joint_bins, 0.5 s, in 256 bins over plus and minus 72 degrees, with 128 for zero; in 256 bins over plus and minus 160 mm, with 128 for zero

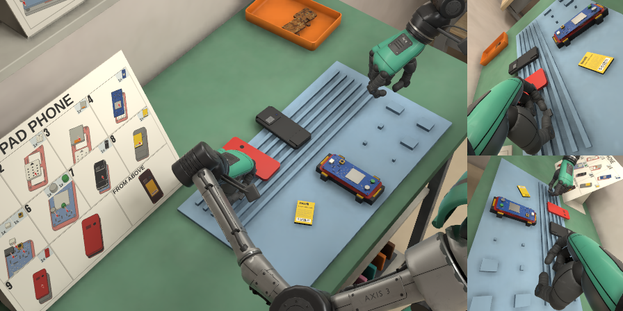R joints 108 71 -120 122 99 -38 -23, 405 -167 89, 0 1 -100, 43 90 0, 6, tips 17 32 106, 18 62 108, 6 43 74, -10 40 66, -21 39 59. L joints 46 42 -42 82 88 -77 -64, 507 191 25, 0 0 -100, -10 99 0, 2, tips 18 -34 106, 19 -57 108, 6 -44 66, -10 -41 59, -21 -41 54. Torso joints 297. Base. Camera -29 835 1180, 41 -48 -78, -77 -64 -1

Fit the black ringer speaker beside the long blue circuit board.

127 128 128 128 128 129 128 16 128 128 128 128 128 128 128 128 128 128 128 128 128 128 128 124 137 130 154 120 138 165 1 128 128 128 128 128 128 128 128 128 128 128 128 128 128 128 130 128 128 128
